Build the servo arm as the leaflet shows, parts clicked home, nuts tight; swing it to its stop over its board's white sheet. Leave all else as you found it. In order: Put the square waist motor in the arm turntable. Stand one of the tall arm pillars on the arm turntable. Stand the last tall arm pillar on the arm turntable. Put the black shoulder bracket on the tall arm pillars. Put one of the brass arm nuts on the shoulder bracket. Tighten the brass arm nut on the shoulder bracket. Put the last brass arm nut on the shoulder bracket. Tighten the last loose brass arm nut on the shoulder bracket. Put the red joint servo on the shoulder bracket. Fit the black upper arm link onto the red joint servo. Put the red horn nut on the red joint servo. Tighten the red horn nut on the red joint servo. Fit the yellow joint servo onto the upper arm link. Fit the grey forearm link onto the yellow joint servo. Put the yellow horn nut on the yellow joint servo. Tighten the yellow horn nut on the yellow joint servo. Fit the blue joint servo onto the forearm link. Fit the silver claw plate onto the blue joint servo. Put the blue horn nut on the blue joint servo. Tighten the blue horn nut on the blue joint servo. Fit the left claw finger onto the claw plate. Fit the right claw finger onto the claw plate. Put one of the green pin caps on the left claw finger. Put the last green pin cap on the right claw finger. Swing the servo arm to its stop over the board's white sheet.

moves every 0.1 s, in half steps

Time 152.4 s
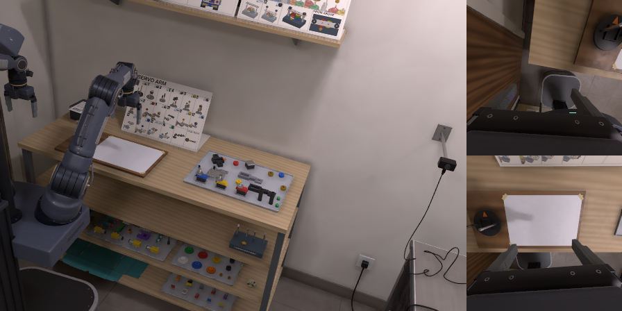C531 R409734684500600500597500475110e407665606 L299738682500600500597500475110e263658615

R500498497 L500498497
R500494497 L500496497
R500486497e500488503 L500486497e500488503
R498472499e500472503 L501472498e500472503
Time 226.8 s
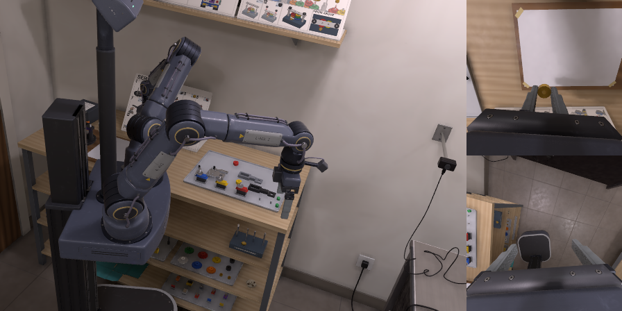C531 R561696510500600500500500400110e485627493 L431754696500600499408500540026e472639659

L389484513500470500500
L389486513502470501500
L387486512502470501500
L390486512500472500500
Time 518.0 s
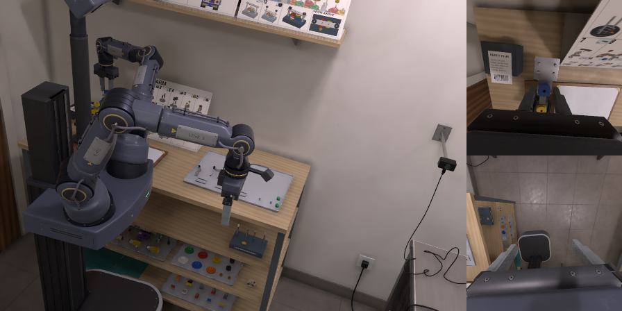C531 R522695496500600500476500403110e444626497 L374731747500600500596500473034e432665696

L498498496500398500500
L498498499500394500500e506516505
L498498499500396500500
L500500500500396500500
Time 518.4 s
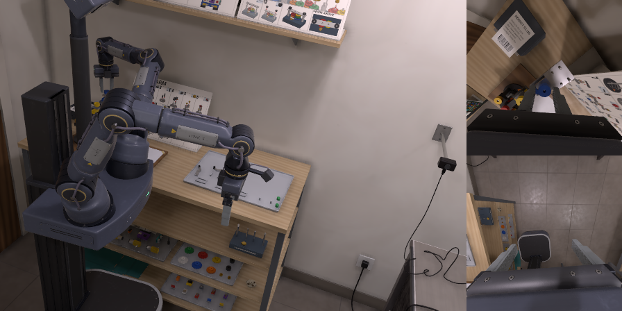C531 R522696496500600500476500403110e444626497 L374731747500600500592500539034e433667697

L498498499500396500500
L497498498500394500500e505514504
L500500497500394500500
L500500497501396498500
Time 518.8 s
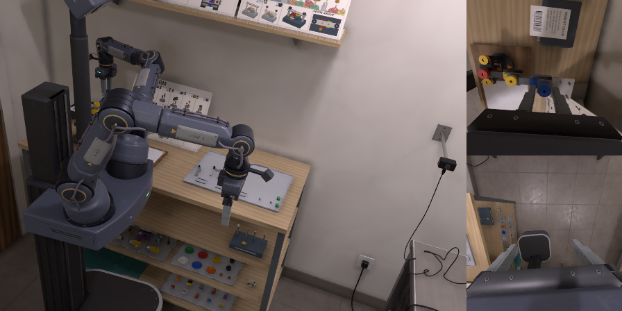C531 R522696496500600500476500403110e444626497 L374731747500600499528501596034e434670698

L497498498502396501500e506514505
L497498498500396500500
L500500500500396500500
L498498499500394500500
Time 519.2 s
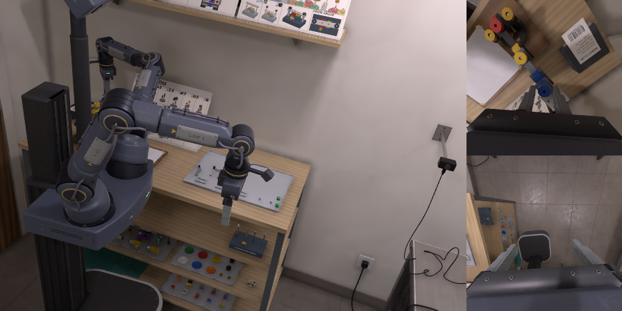C531 R522696496500600500476500403110e444626497 L374731747500600500461500592034e435672698

L498498499500396500500e505514504
L498498499500398500500
L498500499500398500500
L498500499502396501500e505512504
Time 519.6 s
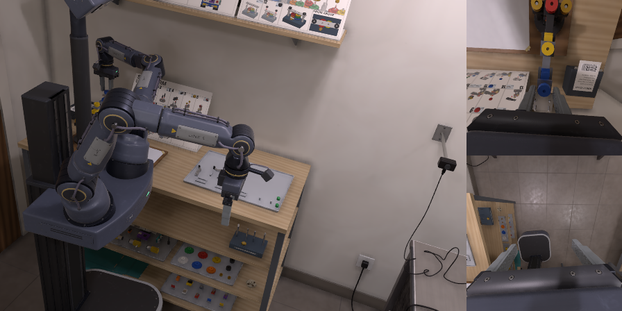C531 R522696496500600500476500403110e444626497 L374731747500600500407500537034e435674699

L500498497502396501500
L500498497500406500500
L497498498501442498500
L497498498500478500500
